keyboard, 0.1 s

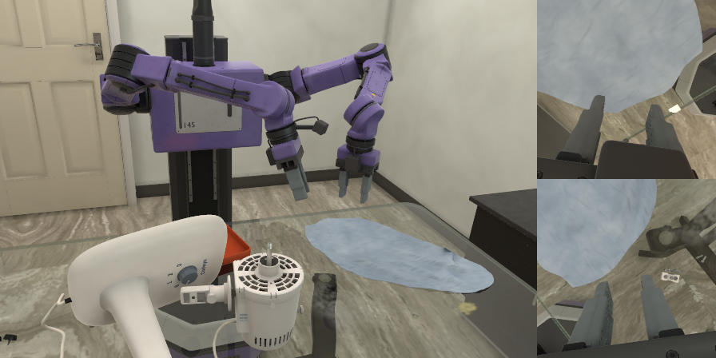R 87 403 871, 34 93 -13, -19 -7 -98, 32. L 231 458 980, -1 100 0, -86 -1 52, 46. Camera 1300, 1 40 92, 100 -3 0

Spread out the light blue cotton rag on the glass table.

R> d18 f11 s2 i1 e5 l1 x3 L> d2 f14 w1
